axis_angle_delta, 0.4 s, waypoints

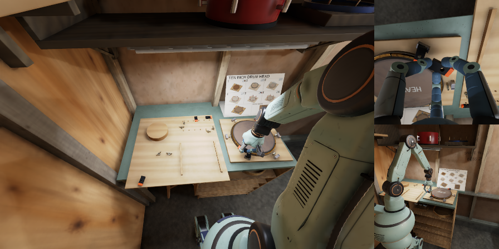R 355 -141 99, 0 2 -100, 59 81 1, 22, tips 0 -18 146, 16 9 146, -18 10 146. Base. Head -5 50. Camera 49 203 707, 64 -6 -77, -9 -100 0

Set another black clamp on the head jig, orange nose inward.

position: -1.9 -14.7 -1.0; rotation: -0.02 0.01 -1.00 21.8; gripper: 0.7; thumb: 0.0 0.4 -0.1; index: -0.6 -0.3 -0.2; middle: 0.6 -0.3 -0.2
base: 0.0 0.0 0.0
head: 0.1 0.0
